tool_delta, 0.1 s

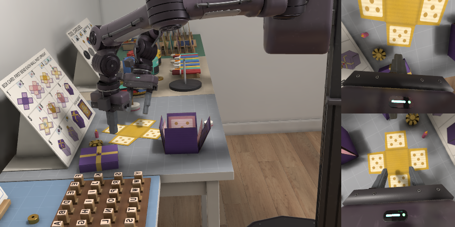R -146 504 1317, -19 88 -43, -92 0 40, 55. L -208 508 1171, -1 100 -2, 92 0 -40, 0. Base. Camera 568, -2 37 93, 100 6 0

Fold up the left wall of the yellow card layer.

R496498535 L499500534 B500500500
